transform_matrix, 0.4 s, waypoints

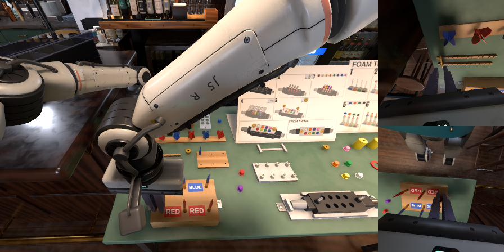R 287 78 956, 0 0 -100, 2 100 0, 6. L 481 203 904, -51 12 -85, 5 -98 -17, 17. Base. Camera 152 2 1350, 72 1 -69, 2 -100 0
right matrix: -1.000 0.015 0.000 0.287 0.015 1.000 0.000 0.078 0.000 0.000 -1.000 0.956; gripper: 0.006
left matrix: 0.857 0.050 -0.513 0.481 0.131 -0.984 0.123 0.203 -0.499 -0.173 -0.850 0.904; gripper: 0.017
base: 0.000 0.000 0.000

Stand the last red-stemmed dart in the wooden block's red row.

right matrix: -1.000 0.015 0.001 0.287 0.015 1.000 0.000 0.079 -0.001 0.000 -1.000 0.950; gripper: 0.020
left matrix: 0.859 0.050 -0.510 0.482 0.131 -0.984 0.124 0.203 -0.495 -0.173 -0.851 0.905
